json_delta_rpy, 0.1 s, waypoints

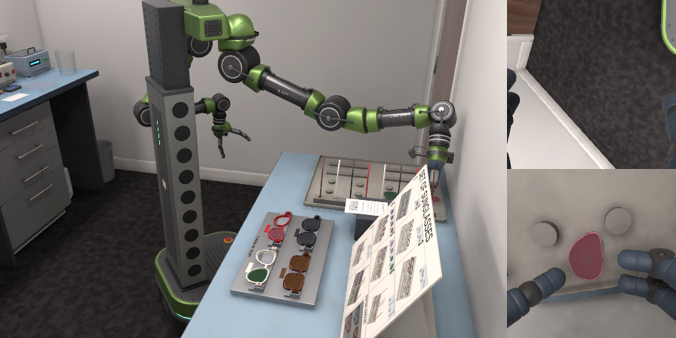R 461 -813 933, 0 0 -100, 73 68 0, 41, tips 0 -30 130, 12 29 131, -12 29 130. L 235 191 743, 51 -16 -84, -82 20 -53, 126, tips 0 75 145, 12 -74 147, -12 -74 147. Base. Camera -600 -1721 1652, 39 81 -44, 90 -45 -2

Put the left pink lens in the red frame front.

{"right": {"position": {"x": -3.8, "y": -4.6, "z": -2.4}, "rotation": {"roll": -0.1, "pitch": 0.0, "yaw": 0.0}, "thumb": {"thumb_x": 0.0, "thumb_y": 0.2, "thumb_z": -0.1}, "index": {"index_x": 0.0, "index_y": 0.6, "index_z": -0.4}, "middle": {"middle_x": 0.0, "middle_y": -0.1, "middle_z": -0.3}}, "left": {"position": {"x": 0.1, "y": 0.0, "z": 0.0}, "rotation": {"roll": 0.3, "pitch": 0.1, "yaw": 0.2}}, "base": {"forward": 0.3, "left": 0.2, "turn_left": 0.0}}
